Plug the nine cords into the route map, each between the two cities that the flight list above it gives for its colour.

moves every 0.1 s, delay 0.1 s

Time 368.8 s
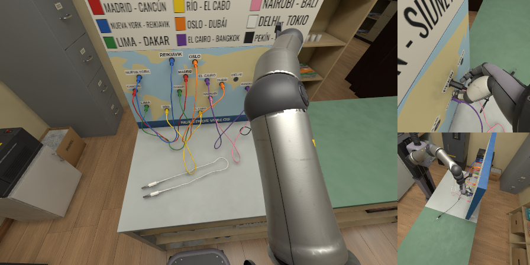C548 R567576399458564564586550506013t513522604i513558605m505536560r491534555e533537300 E494549

R499498498t500498500i500501500
R501495495m500501502
R504492490
R509487480
R515486471499497498500
R523494464496490492500e499478484
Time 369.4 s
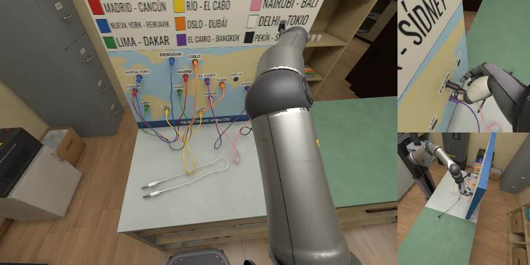C548 R569574396458564564586550506016t512520604i513559605m505537563r491534555e532534299 E494549

R530507460493481485500e505481486
R536522459490474479500
R538532460489471476500
R539538460489470475500
R538542461489470474500
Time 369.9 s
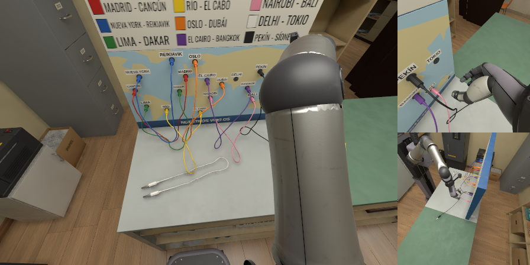C548 R582580380459579545591532527016t512520604i513559605m505537563r491534555e534526293 E494549

R535543463488471472500
R532544465488472471500
R529544468487474470500
R526544470486475470500
R524543472485477469500
